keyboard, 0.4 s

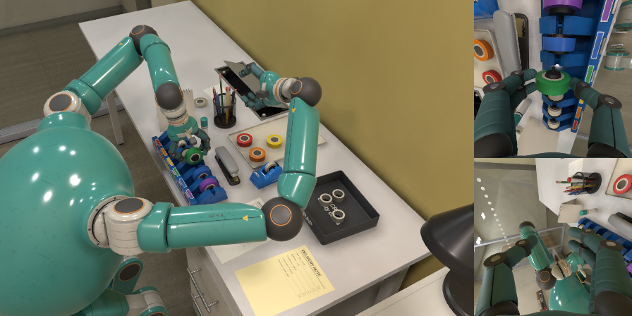R 24 672 1022, -57 39 72, 23 92 -32, 48, tips 0 -33 145, 12 32 146, -12 32 146. L -135 897 994, 19 98 11, -87 22 -44, 48, tips 0 33 145, 12 -33 147, -12 -32 146. Base. Camera 985, 0 68 74, 100 0 0

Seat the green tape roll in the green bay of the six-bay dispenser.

L> f4 x15
